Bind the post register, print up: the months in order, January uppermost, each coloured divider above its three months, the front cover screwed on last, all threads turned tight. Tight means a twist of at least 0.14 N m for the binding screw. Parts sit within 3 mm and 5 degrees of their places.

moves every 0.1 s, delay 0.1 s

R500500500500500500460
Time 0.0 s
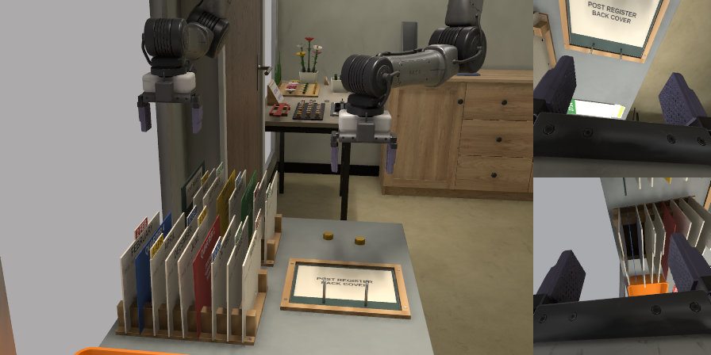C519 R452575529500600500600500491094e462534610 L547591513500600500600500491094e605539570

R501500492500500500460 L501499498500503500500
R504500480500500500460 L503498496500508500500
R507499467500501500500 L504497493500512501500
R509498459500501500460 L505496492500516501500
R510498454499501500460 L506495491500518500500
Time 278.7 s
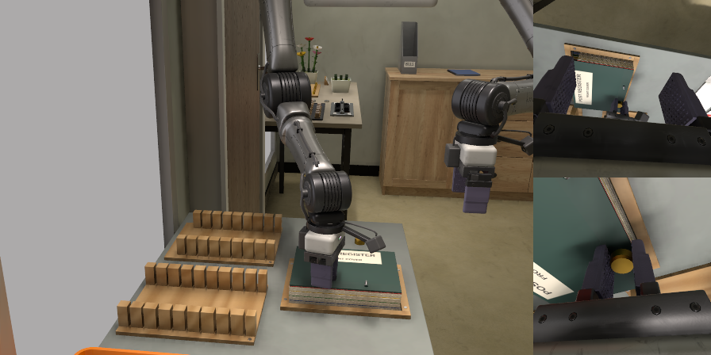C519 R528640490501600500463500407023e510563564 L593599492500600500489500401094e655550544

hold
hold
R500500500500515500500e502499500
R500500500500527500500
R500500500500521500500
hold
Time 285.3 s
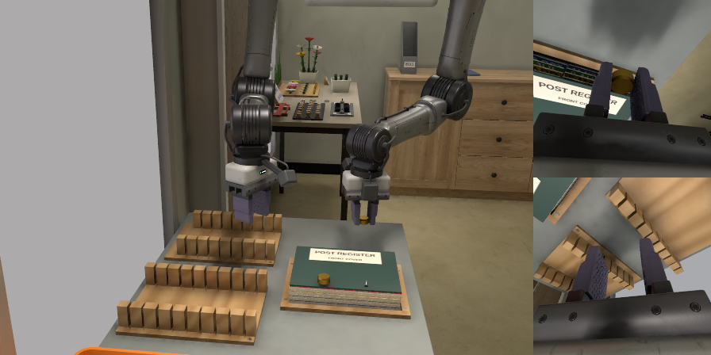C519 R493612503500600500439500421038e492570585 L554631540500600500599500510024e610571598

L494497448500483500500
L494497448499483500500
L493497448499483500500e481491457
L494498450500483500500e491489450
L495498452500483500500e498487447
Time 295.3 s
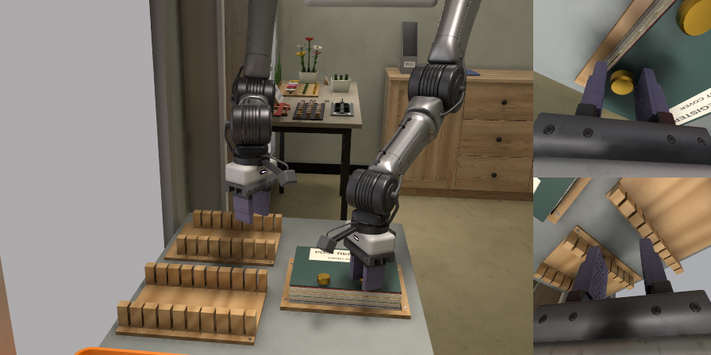C519 R493612503500600500439500421038e492570585 L548639488500600500463500593033e590556548

hold
hold
L500500500500501500500
L500500500500517500500
L500500500500538500500
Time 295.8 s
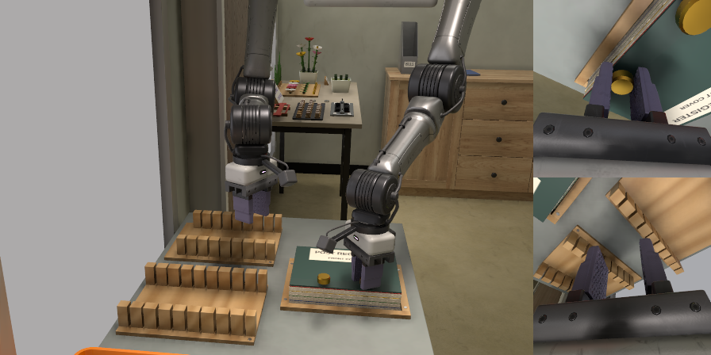C519 R493612503500600500439500421038e492570585 L548639488500600500466500594023e590556548

L500500500500549500500e509498492
L500500500500551500500
L500500500500552500500
L500500500499552500500
L500500500499551500500
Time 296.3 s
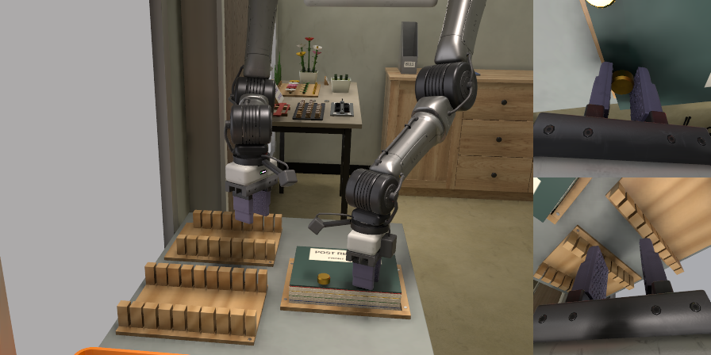C519 R493612503500600500439500421038e492570585 L548639488500600500555500584023e593556545

L500500499500551500500
L500500499500552500500
L500500499500552500500
L500500499500552500500
L499500499499551500500e506496491
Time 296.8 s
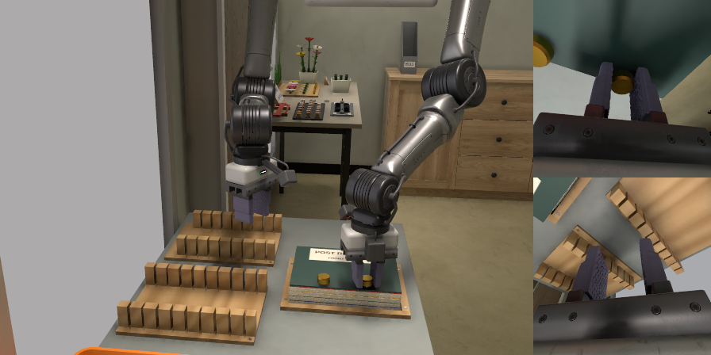C519 R493612503500600500439500421038e492570585 L548639488500600501600500502023e596554541

L499500499499551500500
L499501499500552500500
L499501499500552500500
L499501500500551500500
L499501500500551500500
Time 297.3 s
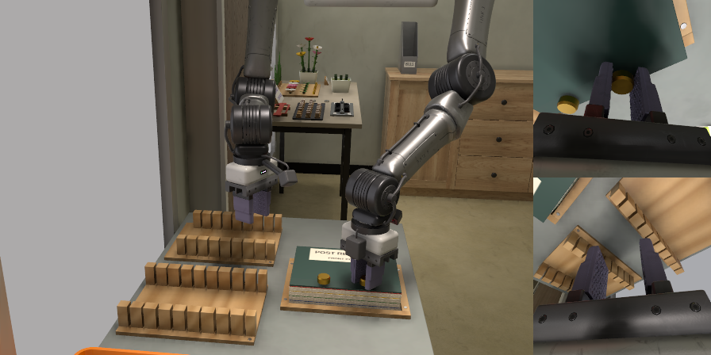C519 R493612503501600500439500421038e492570585 L548639488500600501558500419023e598552537

L499501500500552501500
L499501500500552501500
L499501500499552500500
L499501500499551500500
L499501500500551500500
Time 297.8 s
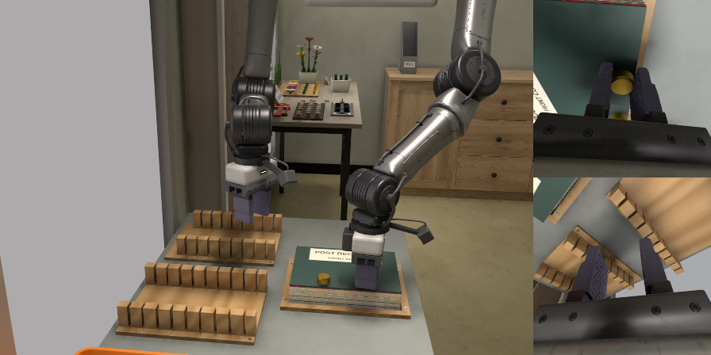C519 R493612503500600500439500421038e492570585 L548639488500600500466500406023e600551534

L499501500500552500500e501494492
L499501500500552500500
L499501501500552500500
L499501501500552500500
L499501501500551500500
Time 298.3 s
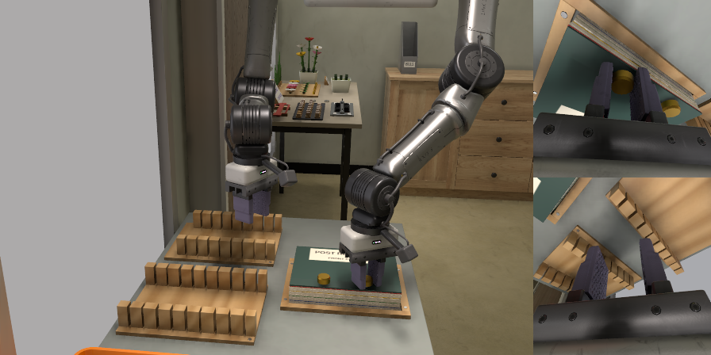C519 R493612503500600500439500421038e492570585 L548639488500600500403500476023e600548531

L499501501500550500500
L500501501500534500500
L500501501500514500500
hold
hold
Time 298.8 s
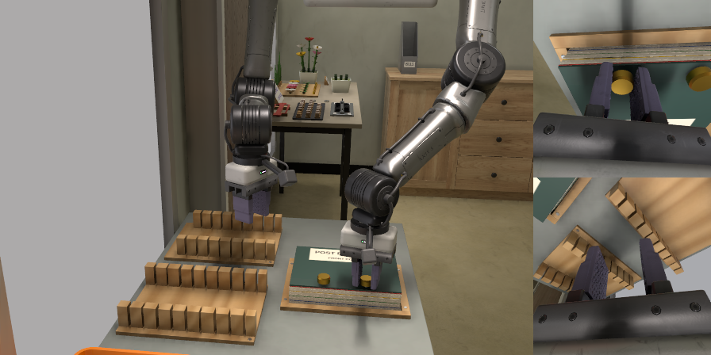C519 R493612503500600500439500421038e492570585 L548639488501600500406501535023e601547529

L500501501500499500510
hold
hold
L499500500500500500500
L499499499500499500500
L500499499500483500500
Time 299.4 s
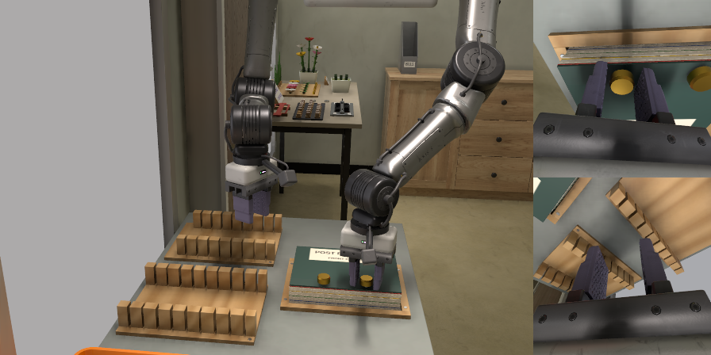C519 R493612503500600500439500421038e492570585 L548639488501600500406500534033e600547530

L500500500500462500500
L500501501500451500500
L500500501500448500500e500502503
L500500500500448500500
L500500499500449500500
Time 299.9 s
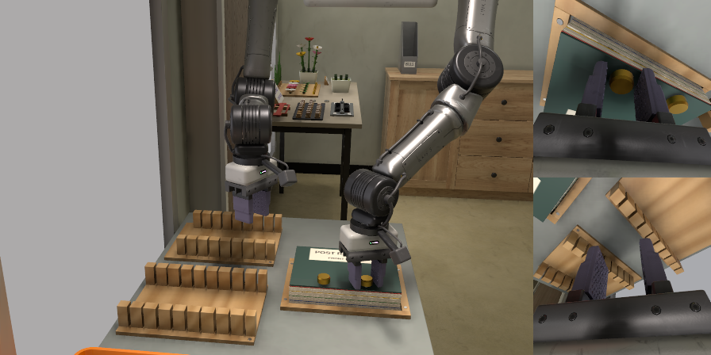C519 R493612503500600500439500421038e492570585 L547639488500600500405500469033e600548531

L500500500500449500500
L500500500500448500500
L500500500500448500500
L500500500500449500500
L500500500500449500500
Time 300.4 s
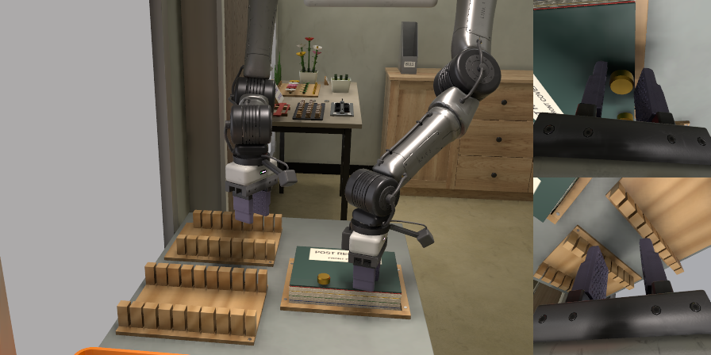C519 R493612503500600500439500421038e492570585 L548639488500600500472500404033e600550534

L500500500500448500500
L499500501500448500500
L499500500500449500500e498502504
L500500500500449500500
L501500499500448500500
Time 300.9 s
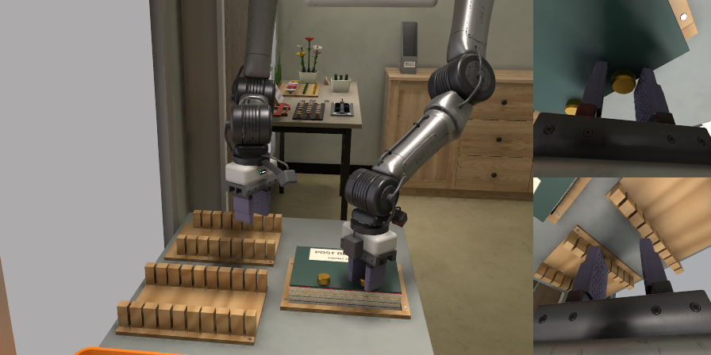C519 R493612503500600500439500421038e492570585 L547639488500600500564501423033e598552537

L500500500500448500500
L500500500500449500500
L500500500500449500500
L500500500500449500500
L500500501500449500500
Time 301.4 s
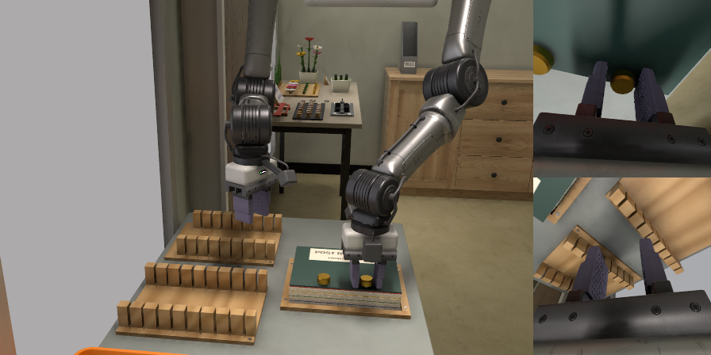C519 R493612503500600500439500421038e492570585 L548639488500600500600500509033e596554541

L500500501500448500500e496501504
L500500500500448500500
L500500499500449500500
L500501500500449500500
L500500500500449500500
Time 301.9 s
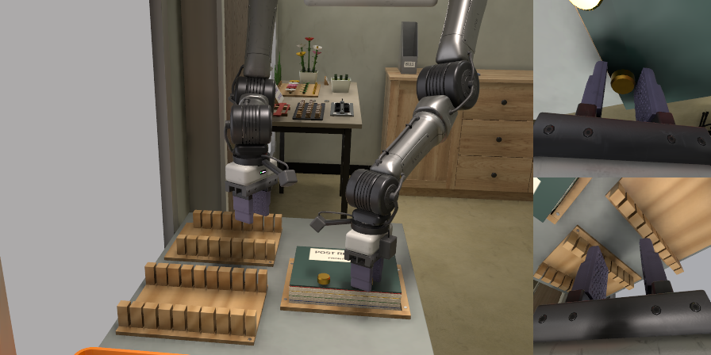C519 R493612503500600500439500421038e492570585 L548639488500600500549500587033e593555544

L500500500500448500500
L500500500500450500500
L499500500500466500500
L500500500500487500500
hold
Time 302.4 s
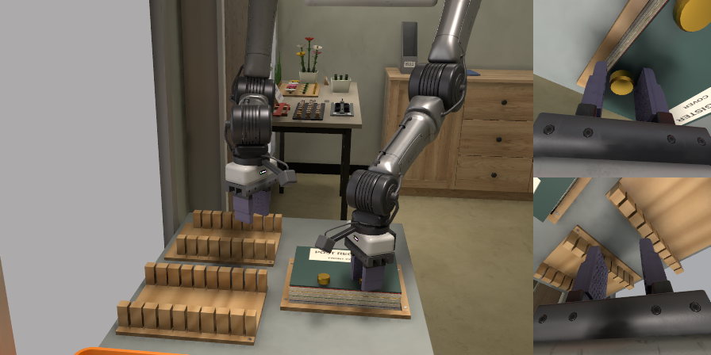C519 R493612503500600500439500421038e492570585 L548639488500600500465500594033e589556547

L500500500500500500467
hold
hold
hold
hold
hold
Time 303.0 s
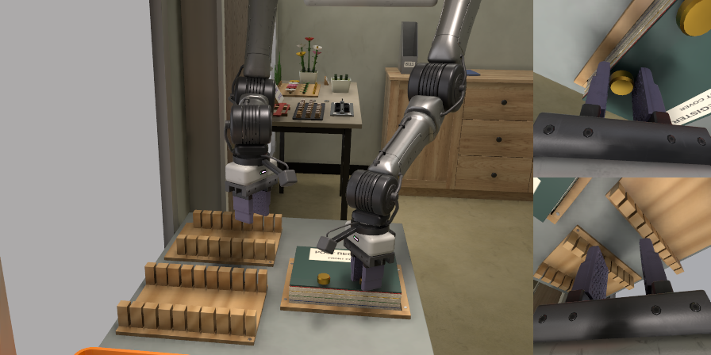C519 R493612503500600500439500421038e492570585 L548639488500600500463500593025e589556547

L500500500500501500500
L500500500500517500500
L500500500500538500500e508501494
L500500500500549500500
L500500500499551500500
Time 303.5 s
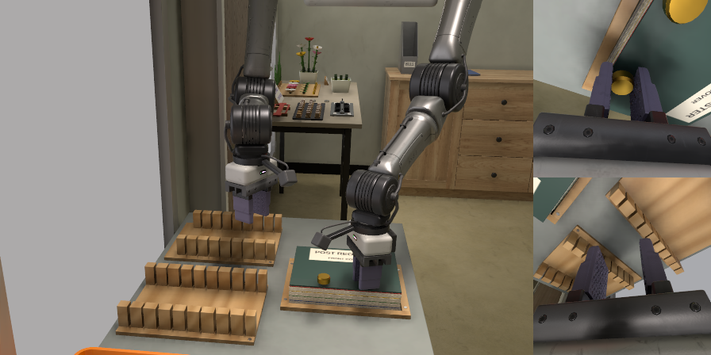C519 R493612503500600500439500421038e492570585 L548639488500600500490500599023e591556546

L500500500499552500500
L500500500500552500500
L500500500500552500500
L500500499499551500500
L500500499500551500500
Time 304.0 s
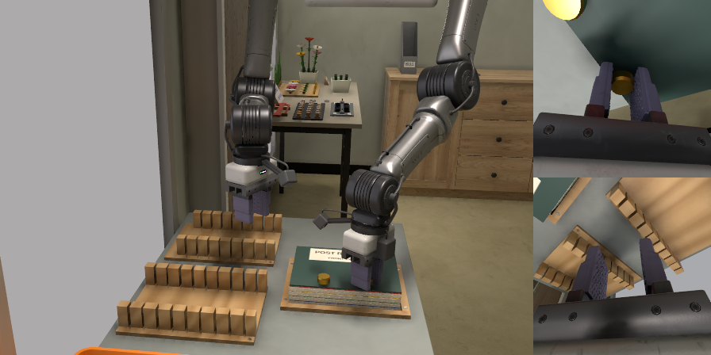C519 R493612503500600500439500421038e492570585 L548639488500600500576500565023e594555543

L500500499500552500500e506495491
L500500499499552500500
L499500499499551500500
L499500499500551500500
L499500500500552500500
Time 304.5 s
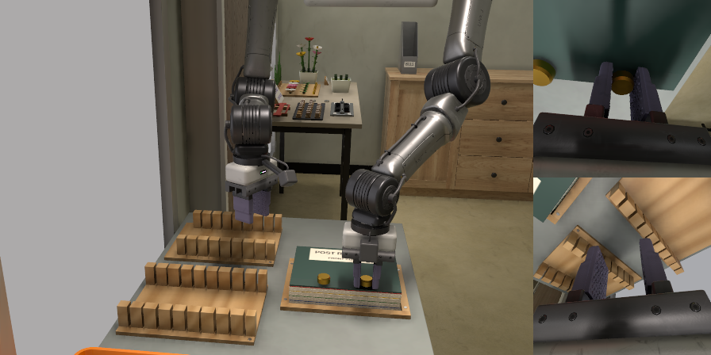C519 R493612503500600500439500421038e492570585 L548639488500600500596500474023e597554540

L499500500500552500500
L499500500500551500500
L499500500500551500500
L499500500500552500500
L499500500500552500500e503494492
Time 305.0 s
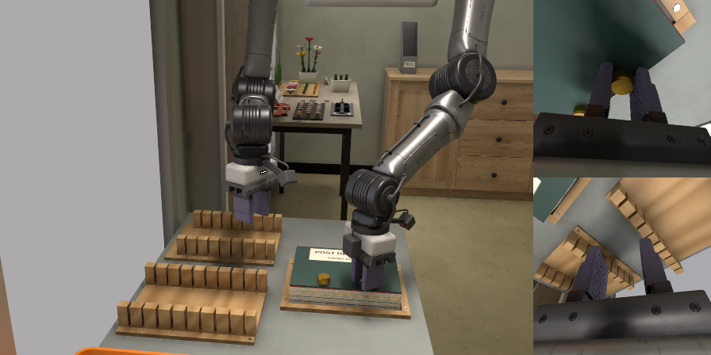C519 R493612503501600500439500421038e492570585 L548639488500600500533500406023e599552536

L499500500500552500500
L499500500500552500500
L499500500500551500500
L499500500500551500500
L499500500500552500500
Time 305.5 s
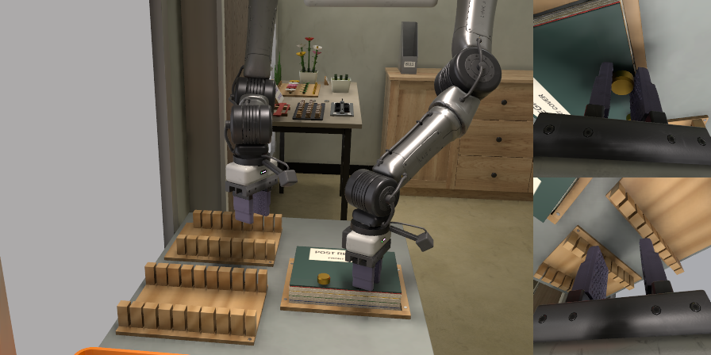C519 R493612503501600500439500421038e492570585 L548639488500600500440500420023e600549533

L499500501500552500500
L499500501500551500500
L499500501500551500500
L499500501500550500500
L500500501500535500500
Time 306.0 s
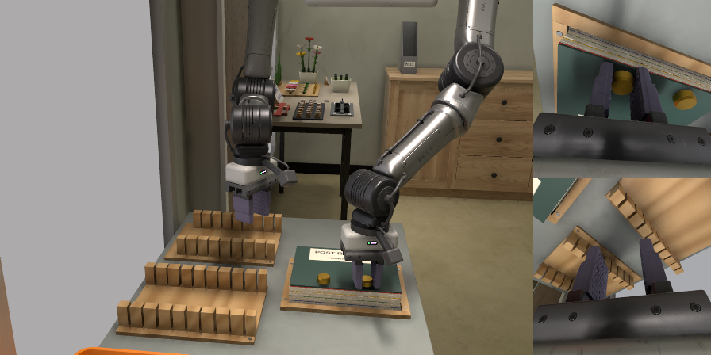C519 R493612503501600500439500421038e492570585 L548639488500600500400500504023e600547531

hold
L500500501500503500500
hold
hold
L500500501501499500510
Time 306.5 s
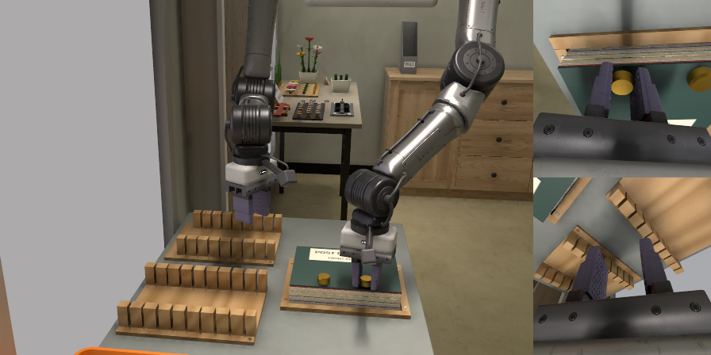C519 R493612503500600500439500421038e492570585 L548639488500600500406500535023e600547530

hold
hold
hold
hold
hold
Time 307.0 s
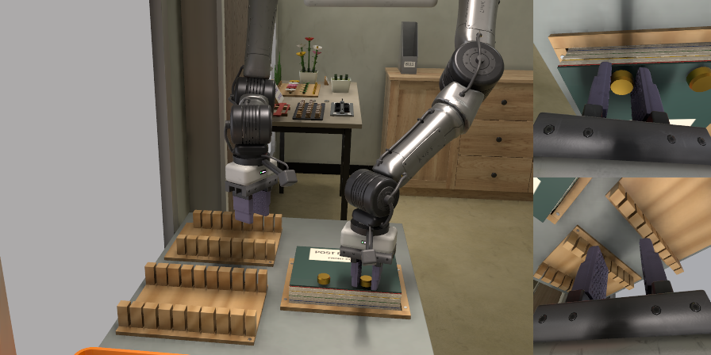C519 R493612503500600500439500421038e492570585 L548639488500600500406500535030e600547530

L500500499500499500500
L500500499500483500500e500499499
L500500500500462500500
L501500500500451500500
L500500500500448500500
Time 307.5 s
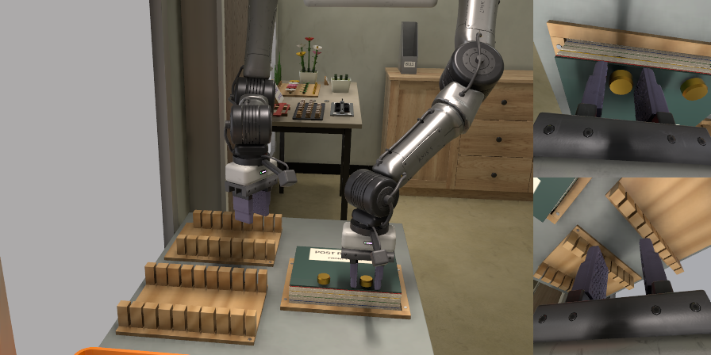C519 R493612503500600500439500421038e492570585 L548639488500600500400500507033e600547530

L500500500500448500500
L500500500500449500500
L500500500500449499500
L499500500500448499500
L499500500500448500500e499502503
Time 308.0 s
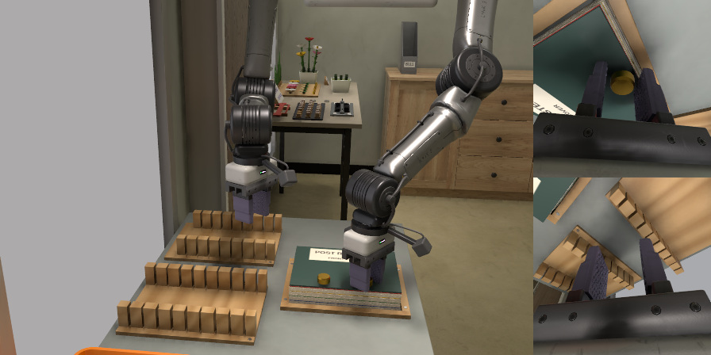C519 R493612503501600500439500421038e492570585 L548639488500600500438500422033e600550533

L500500500500449500500
L501500499500449500500
L500500500500448500500
L499500501500448500500
L500500501500449500500
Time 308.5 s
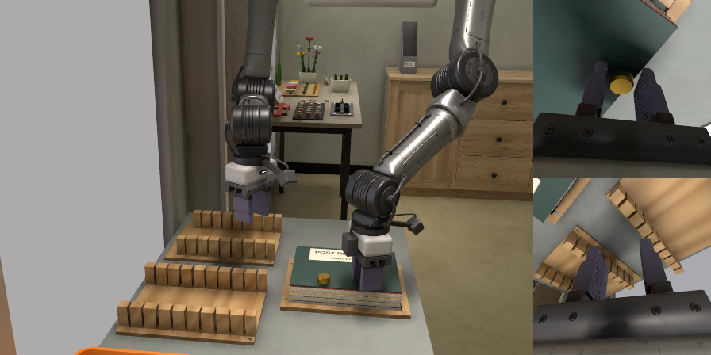C519 R493612503500600500439500421038e492570585 L548639488500600500530500405033e599551536

L500500500500449500500
L500500500500449500500
L500500500500448500500
L500500500500448500500
L500500500500449500500e496501504
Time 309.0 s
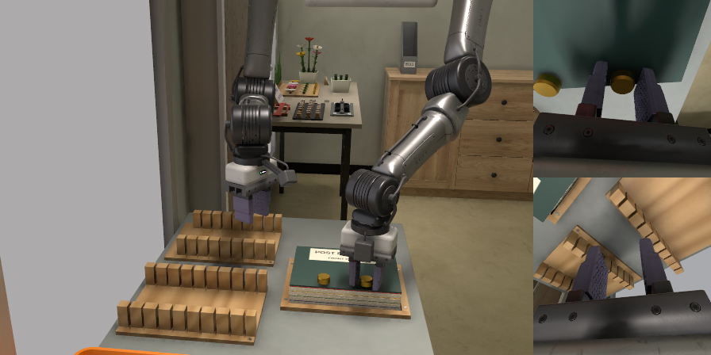C519 R493612503500600500439500421038e492570585 L548639488499600500596501471033e597554540

L500500499500449500500
L500500499500449500500
L500500501500449500500
L500500501500448500500
L500500500500448500500
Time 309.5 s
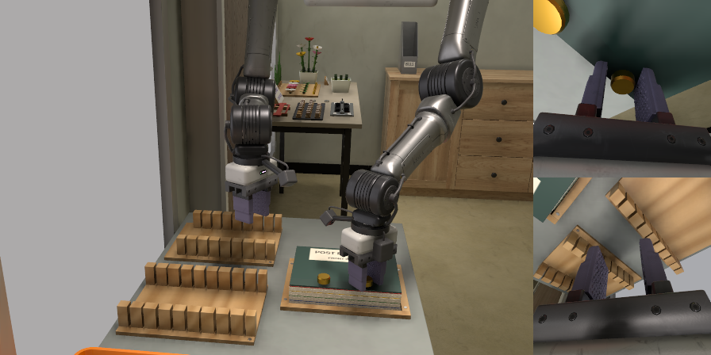C519 R493612503500600500439500421038e492570585 L548639488499600500578500562033e595555543

L500500500500449500500
L499500500500449500500e495501503
L500500500500449500500
L500500499500450500500
L500500500500466500500
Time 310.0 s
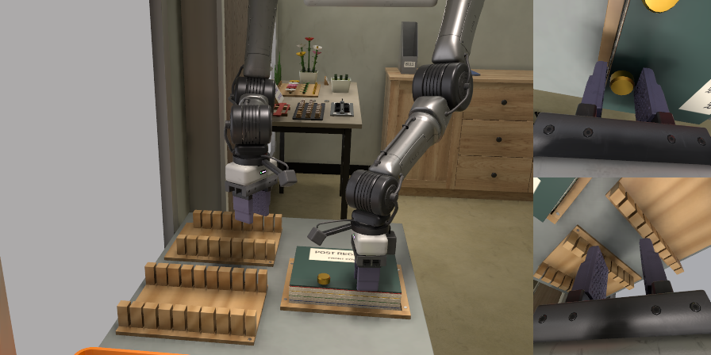C519 R493612503500600500439500421038e492570585 L548639488500600500493500600033e592556546

L500500500500486500500
hold
L500500500500500500467
hold
hold
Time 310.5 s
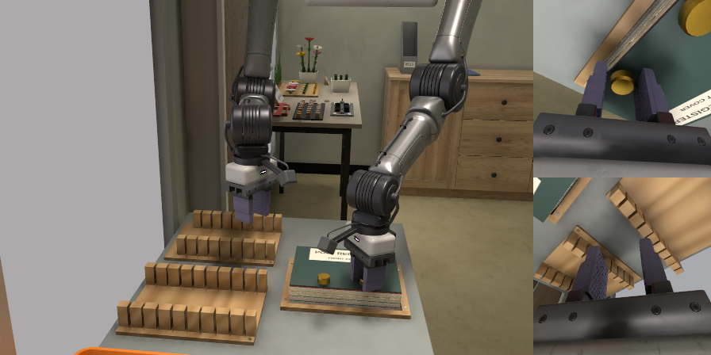C519 R493612503500600500439500421038e492570585 L548639488500600500462500593033e590556547

hold
hold
hold
L500500500500502500500
L500500500500518500500
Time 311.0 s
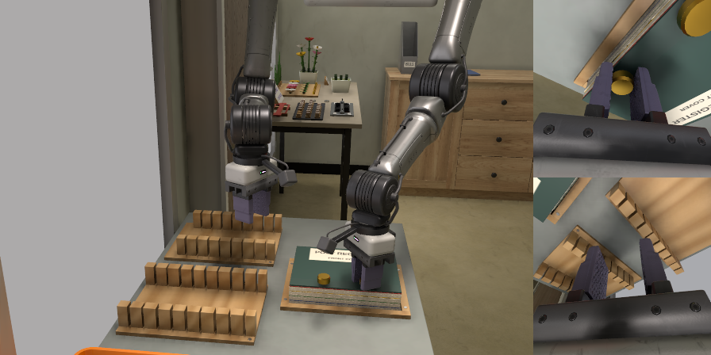C519 R493612503500600500439500421038e492570585 L548639488500600500462500593023e590556547

L500500500500538499500
L500500500500549500500
L500500500500551500500
L500500500500551500500
L500500500500551500500e508498492
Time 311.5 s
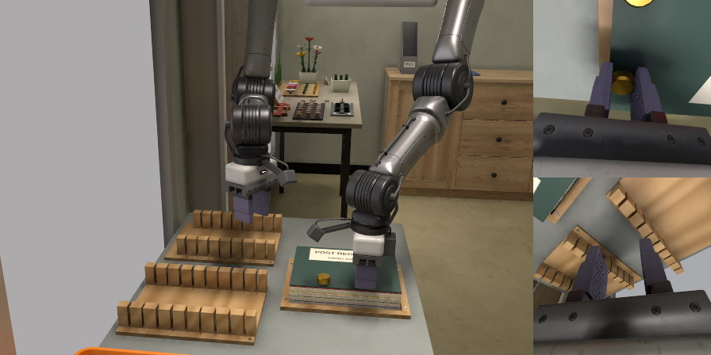C519 R493612503500600500439500421038e492570585 L548639488500600500528500596023e592556545

L500500500500552500500
L500500499500552500500
L500500499499551500500
L500500499499551500500
L500500499500552500500
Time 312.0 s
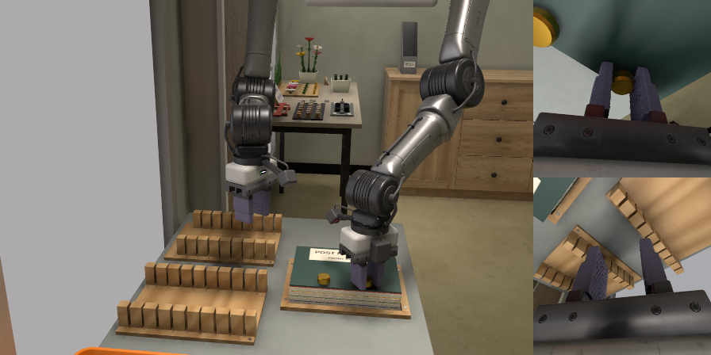C519 R493612503500600500439500421038e492570585 L548639488500600500595500531023e596554542

L499500500500552500500
L499500500500551500500
L499500500500551500500
L499500500500552500500e505495491
L499500500500552500500
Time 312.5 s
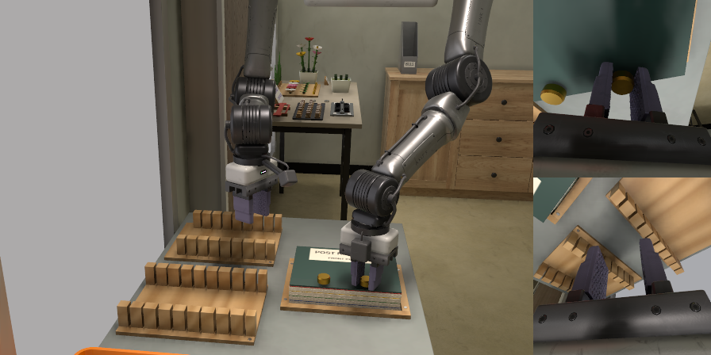C519 R493612503501600500439500421038e492570585 L548639488500600500579500439023e598553538

L499500500500552500500
L499500500500551500500
L499500500500551500500
L499500500500552500500
L499500500500552500500
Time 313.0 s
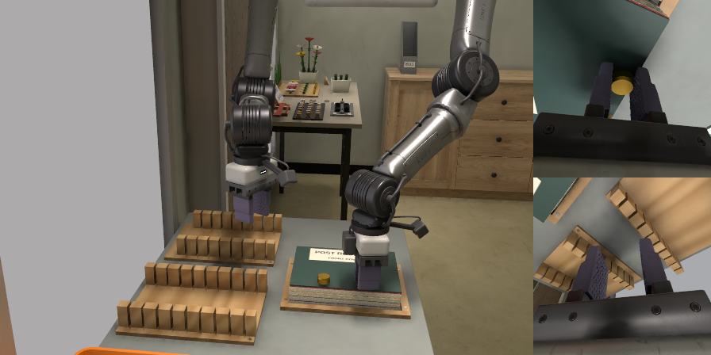C519 R493612503501600500439500421038e492570585 L548639488500600500494500400023e599551535

L499500500500552500500
L499500500500551500500
L499500500500551500500
L499500500500552500500
L499500500500552500500
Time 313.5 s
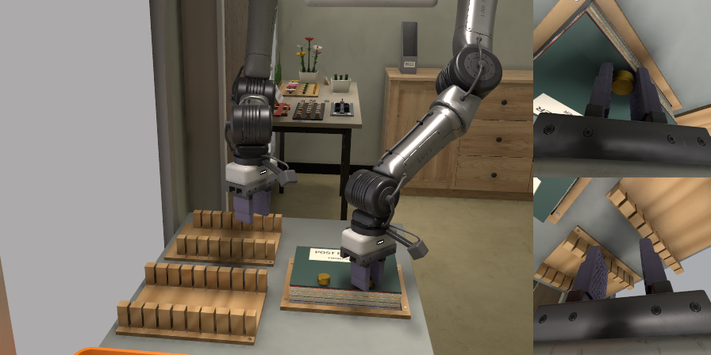C519 R493612503501600500439500421038e492570585 L548639488500600500414500448023e600549532

L499500500500551500500e501494493
L499500501500550500500
L500500500500534500500
L500500500500514500500
hold
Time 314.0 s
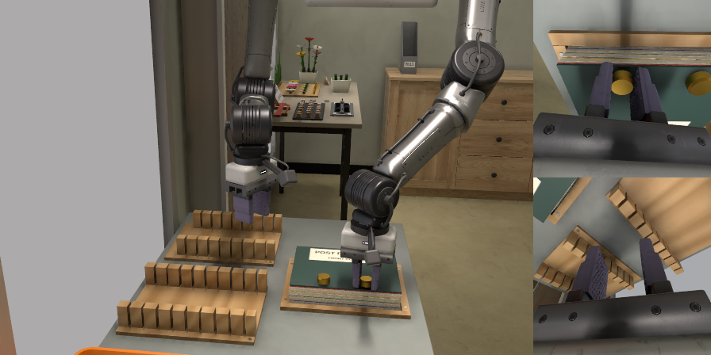C519 R493612503500600500439500421038e492570585 L548639488500600500405500532023e600546529

hold
L500500500500500500510
hold
hold
hold
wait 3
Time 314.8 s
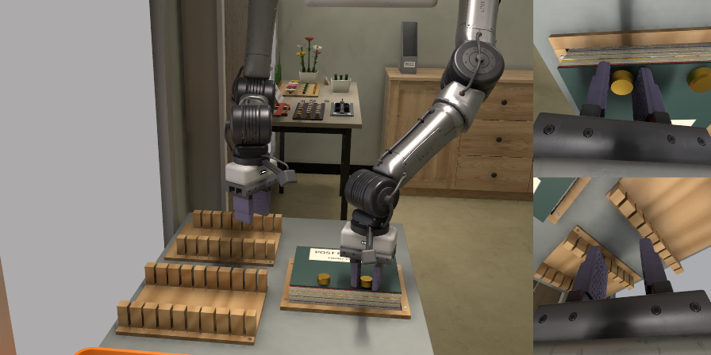C519 R493612503500600500439500421038e492570585 L548639488500600500406500535032e600546529

hold
L500500500500498500500
L500500500500482500500
L500500500500462500500
L500500501500452500500
L500501501500449500500
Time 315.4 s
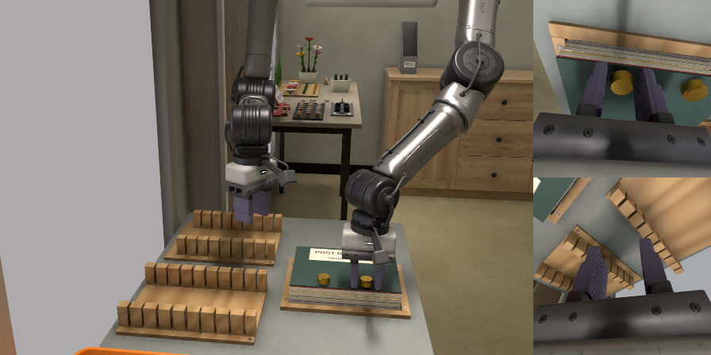C519 R493612503500600500439500421038e492570585 L548639487500600500400500507033e600547530

L500501500500448500500
L500500500500448500500
L500500500500449500500e499502503
L500500500500449500500
L499499499500448500500
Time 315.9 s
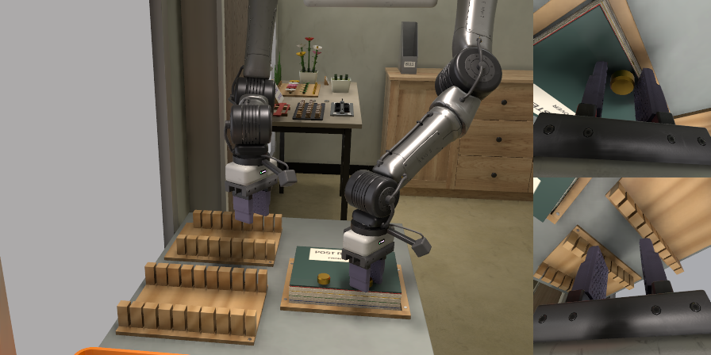C519 R493612503500600500439500421038e492570585 L548640488500600500438500422033e600549533

L500500500500448500500
L500500501500449500500
L500500500500449500500
L499500500500449500500
L500500500500448500500
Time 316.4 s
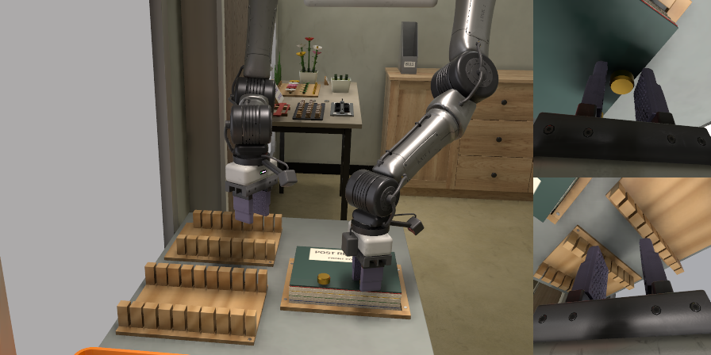C519 R493612503500600500439500421038e492570585 L548639488500600500530500404033e599552536

L500500500500448500500
L500501500500449500500e497502504
L500500500500449500500
L500499499500449500500
L500500500500448500500
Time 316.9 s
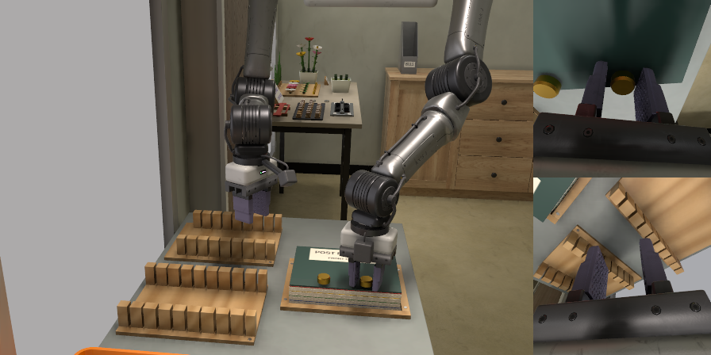C519 R493612503500600500439500421038e492570585 L548639488500600500596500471033e597553539

L500500501500448500500
L500500500500449500500
L500500500500449500500
L499500500500449500500
L500500500500449500500e496501504
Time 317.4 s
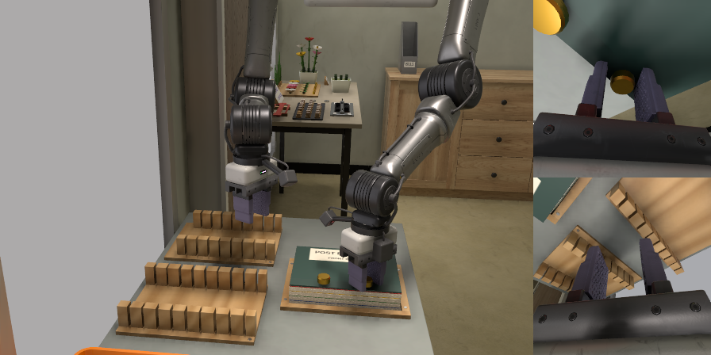C519 R493612503500600500439500421038e492570585 L548639488500600500578500563033e594555543

L500500500500448500500
L501500500500448500500
L500500501500449500500
L500500500500450500500
L499500500500466500500
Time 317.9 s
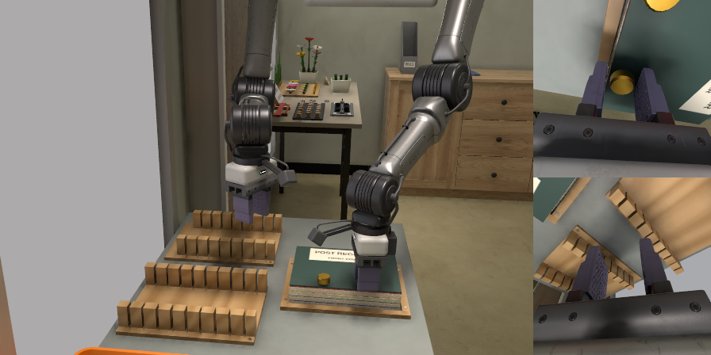C519 R493612503500600500439500421038e492570585 L548639488500600500492500600033e591556546

L500500500500487500500
hold
L500500499500500500492
hold
hold
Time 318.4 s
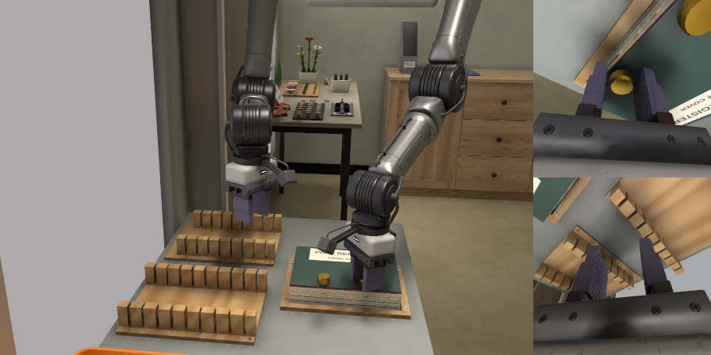C519 R493612503500600500439500421038e492570585 L548640488500600500463500593033e590556547

L500500500500500500492
hold
L501500500500500500492
hold
hold
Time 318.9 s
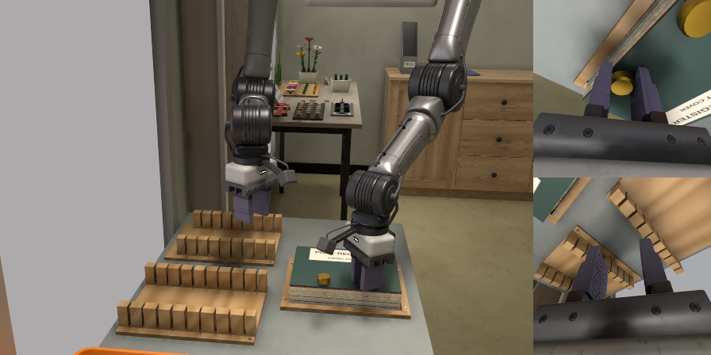C519 R493612503500600500439500421038e492570585 L547639488500600500463500593023e590556547

L500500500500501500500
L500500500500517500500
L500500500499538500500
L501500500499549500500e509500493
L501500500500551500500
L501500500500552499500
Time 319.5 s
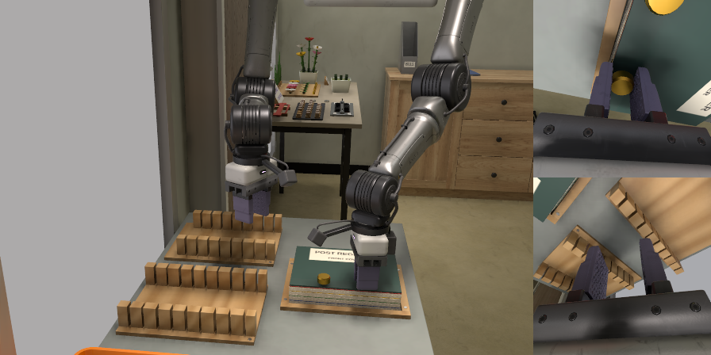C519 R493612503500600500439500421038e492570585 L547639488500600500509500600023e592556545

L500500499499552500500
L500500499500551500500
L500500499500551500500
L500500499500552500500
L500500499499552500500e507497491
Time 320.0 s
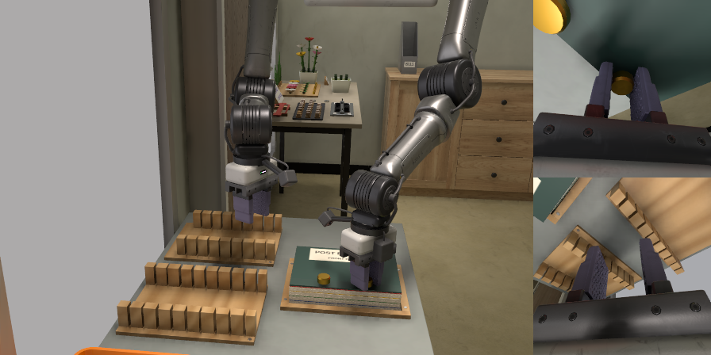C519 R493612503500600500439500421038e492570585 L548639488500600500587500549023e595555542

L500500499499551500500
L500500499500551500500
L499500499500551500500
L499500499500552500500
L499500499500552500500
